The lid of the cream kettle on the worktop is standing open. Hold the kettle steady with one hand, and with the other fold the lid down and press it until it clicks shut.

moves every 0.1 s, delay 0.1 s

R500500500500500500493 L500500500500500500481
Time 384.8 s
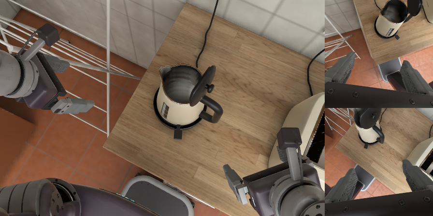C575 R541642260490590542594494534094e523553183 L456648300539590521556495417094e444553235

R501507504501499501500 L508500498501501499500
R503519509502498502494 L521500496502502498476
R505531514503497503500 L534500494502503498500
R507540518504496503493 L544501492503503497481
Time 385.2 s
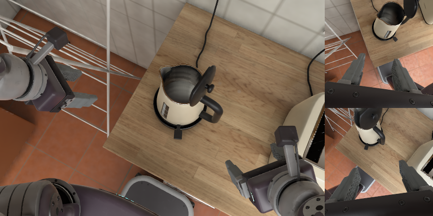C575 R542648263487589544593496536081e525552188 L462648299541589521555495416056e444553234

R507544520505495503500 L548503492503504495500
R506544520506495503493 L548504492503504495481
R504544521506496503500 L547505493504504495500
R503544521505496504494e527533541 L547506492504505494482e500500506
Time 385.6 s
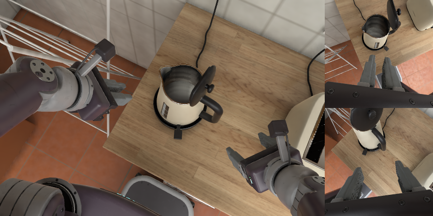C575 R545667272480585549591498542067e537558209 L484650296546586523550497413018e443553233

R502543521505496504500 L547507493504505494500
R501542522506496503500 L547508495503504495500
R500542523506496503500 L547510496503504495500
R499542522506496503500 L546511496504505495500e521509522
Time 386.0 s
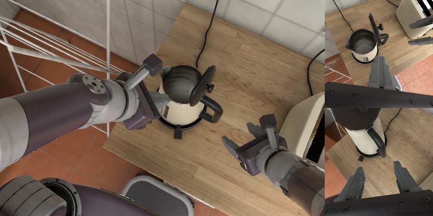C575 R545687282471580553588500548061e548575227 L505654293553581524544498410000e446555240

R498537519506497503500 L540510496503504495500
R498528516505497502500 L531509498502503496500
R497517509503498501500 L518505498502502497500e511508507
L505501498e505501503
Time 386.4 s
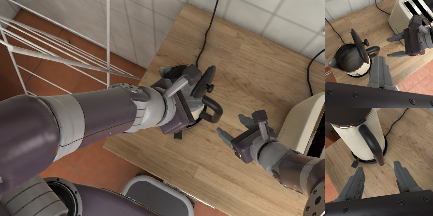C575 R545702291465575556585500553061e554592239 L521659293558578525539500408000e454560248

Le501500501
hold
R500499500 L500499499
hold
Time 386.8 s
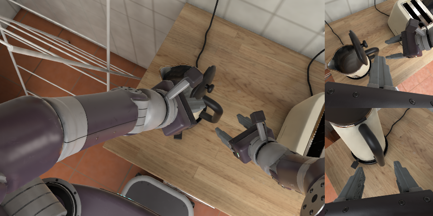C575 R544703291465575556585500553061e555594240 L521659292559577525539500408000e456561248

hold
R500499500
hold
hold
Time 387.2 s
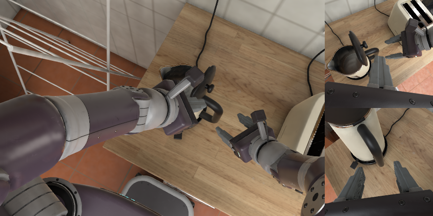C575 R545703291465575556585500553061e555594240 L522659293559577525539500408000e456561249

R499500500 L499500500
R496508506 L503506504
R493517513 L507514508
R489525520 L512520511e521512519
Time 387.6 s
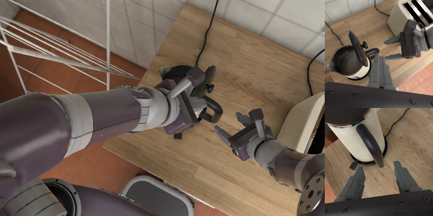C575 R544705293465575556585500553061e555595241 L523662294559577525539500408000e457562250

R487528522 L516523511
R489525518 L515520509
R491519513 L510515505
R494508505 L504506500
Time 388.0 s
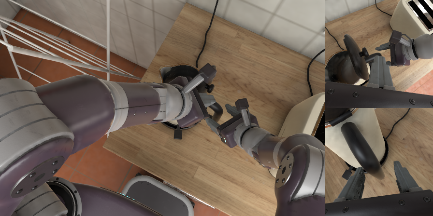C575 R539717302465575556585500553061e552607249 L529671299559577525539500408000e466568258

R497501499 L501500498
L499499498
R499500499500500500460
R500500500500500500460
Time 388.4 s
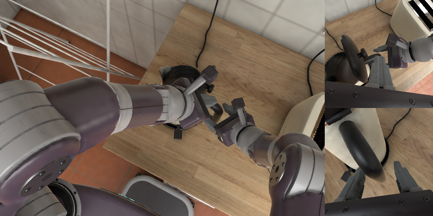C575 R538718303465575556585500553061e551609250 L530672298559577525539500408000e467570259

R500499501500500500460
R500499500500501500472
hold
hold
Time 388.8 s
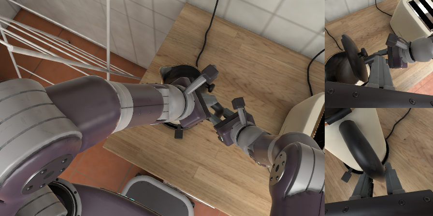C575 R538718303465575556585500552027e551609251 L530672299559577525539500408000e467570259

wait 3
R499499499
R498498498 L499498498
hold
L498499498500500499500
hold
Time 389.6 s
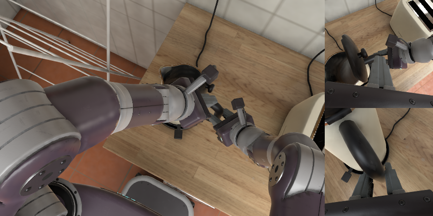C575 R538718303466575557586500552027e550609250 L530672299559577525539500408000e467570258

L499499499
L495499503
L486501508
L477504514
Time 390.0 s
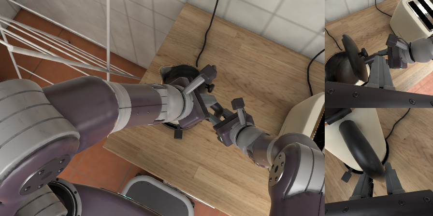C575 R538718303466575557586500552027e550609250 L529672299560576525539500408000e467570259

L471506518
L469512519
L471519518
L477524514
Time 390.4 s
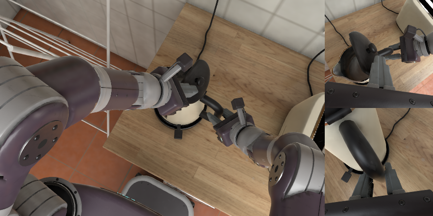C575 R538718303466575557586500552027e550609250 L518676307560576525539500408000e463571265

L483528510
L489527506
L494521503
L497514500
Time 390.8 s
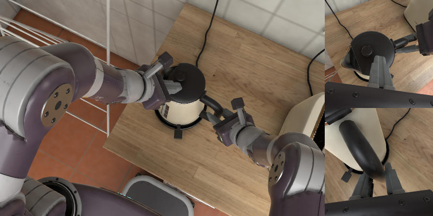C575 R538718303466575556586500552027e551609250 L510687312560576525539500408000e463579275

L498510499
L499507498
hold
hold
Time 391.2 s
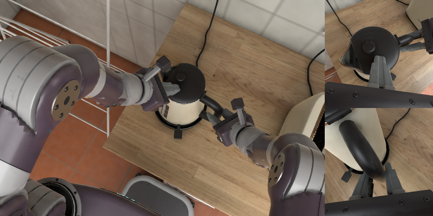C575 R538718303466575557586500551027e550609250 L509691313560576526539501408000e463583277

R500499499500499500533 L498494498
R500498499 L495481497
R501493495 L488466495
R504487489 L479458490500500500528
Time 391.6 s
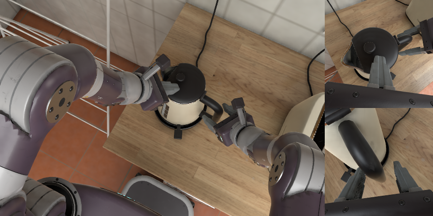C575 R538718303466575556585500552060e551609250 L509688313559576526539500408000e462579274

R510475479 L474456486
R516464471 L473457486499500500540
R518460468 L477464488499500500524
R519460469 L482472491500500501520
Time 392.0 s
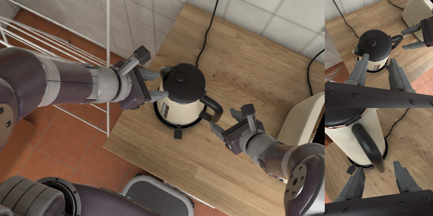C575 R543708295466575557586500552060e553598243 L498669308560576526540500408046e452564261

R517464472 L488480495
R514470476 L492486497
R507483486 L496493498
hold
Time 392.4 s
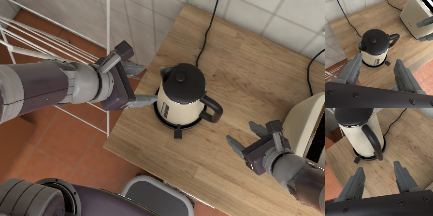C575 R550692283466575557586500552060e556584231 L492660305559576526540501408066e448558253

R500499500
hold
hold
hold
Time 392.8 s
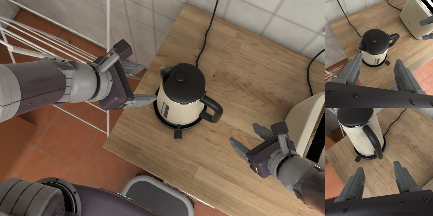C575 R551690282465575557585500552060e556582230 L492659305559576526539500408066e447558252

hold
hold
hold
hold
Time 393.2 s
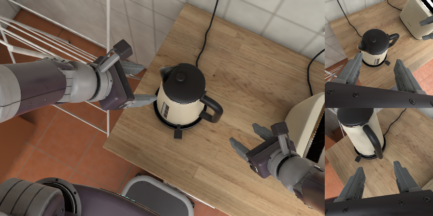C575 R551690282465575557585500552060e556582230 L492659305559576526539500408066e447558252

hold
hold
hold
hold
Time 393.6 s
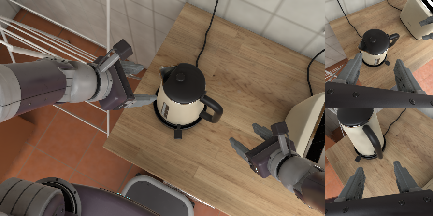C575 R551690282465575556585500552060e556582230 L492659305559577526539500408066e447558252

hold
hold
hold
hold
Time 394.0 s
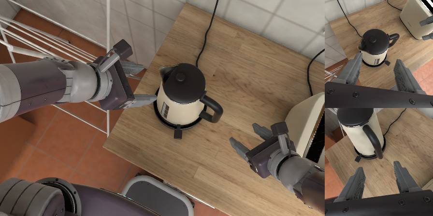C575 R551690282465575556585500552060e556582230 L492659305559577526539500408066e447558252

done
